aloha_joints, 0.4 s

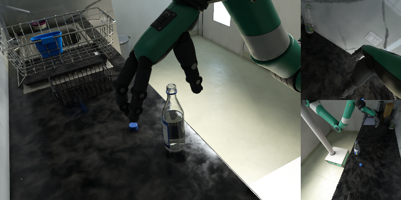R joints 7 41 105 4 -109 -4, 743 -44 325, 0 0 -100, 100 0 0, 119, tips 21 -14 152, 34 130 154, 9 130 155. Camera 912 306 602, -30 -75 -58, -90 43 -10
[0.121, 0.717, 1.827, 0.077, -1.901, -0.072, 1.00, 0.021, -0.014, 0.152, 0.034, 0.130, 0.154, 0.009, 0.130, 0.155]

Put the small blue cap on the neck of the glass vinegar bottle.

[0.210, 0.698, 1.807, 0.160, -1.863, -0.153, 0.79, 0.021, 0.003, 0.153, 0.034, 0.113, 0.155, 0.009, 0.115, 0.155]
